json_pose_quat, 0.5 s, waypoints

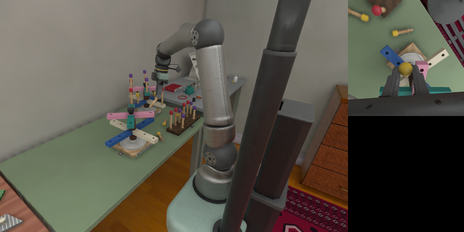R 459 -191 267, 4 17 -99, -81 58 7, 21. Base. Camera -98 526 618, 48 -75 -46, -83 -55 4
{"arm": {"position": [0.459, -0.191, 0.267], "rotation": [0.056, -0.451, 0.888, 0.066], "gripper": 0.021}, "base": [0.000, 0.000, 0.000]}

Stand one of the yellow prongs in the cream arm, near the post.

{"arm": {"position": [0.570, -0.107, 0.288], "rotation": [-0.134, -0.407, 0.903, -0.037], "gripper": 0.000}}
